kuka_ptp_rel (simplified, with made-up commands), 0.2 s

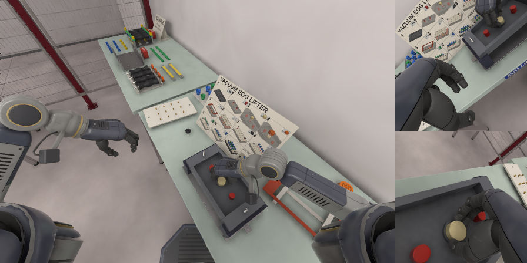R joints 76 54 -114 123 57 -57 -15, 318 -96 88, -2 -1 -100, 40 91 -1, 27, tips 15 26 124, 24 68 125, 6 67 125, -10 42 56, -22 41 51. L joints 82 65 -68 117 97 -90 -33, 357 239 254, 0 0 -100, -43 91 0, 38, tips 15 -20 125, 24 -73 125, 6 -74 125, -10 -40 66, -21 -39 60. Torso joints 671. Base. Head 0 52. Camera 107 1 675, 61 0 -79, 0 -100 0

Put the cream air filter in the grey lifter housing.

R: GRIP(12.4)
R: SET_thumb({thumb_x -1.5, thumb_y -13.5, thumb_z 3.7})
R: SET_index({index_x 1.4, index_y 7.0, index_z 1.5})
R: SET_middle({middle_x 0.2, middle_y 6.1, middle_z 1.7})
L: GRIP(38.6)
